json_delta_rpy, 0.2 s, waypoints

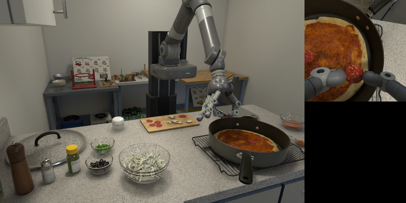R 740 -11 1061, 55 -6 -84, 6 -99 11, 25, tips 0 -27 158, 30 115 164, 0 22 160, -30 113 167. Base. Camera 1430 -557 1415, -90 28 -33, 30 95 0

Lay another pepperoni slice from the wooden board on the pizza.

{"arm": {"position": {"x": 29.9, "y": 32.5, "z": -3.9}, "rotation": {"roll": -0.2, "pitch": 8.5, "yaw": 3.5}, "grip": 0.14, "thumb": {"thumb_x": 0.0, "thumb_y": 1.4, "thumb_z": -0.6}, "index": {"index_x": 0.0, "index_y": -0.2, "index_z": 0.2}, "middle": {"middle_x": 0.0, "middle_y": -2.3, "middle_z": -1.8}, "ring": {"ring_x": 0.0, "ring_y": 5.5, "ring_z": -4.9}}, "base": {"forward": 0.2, "left": 0.0, "turn_left": 0.0}}
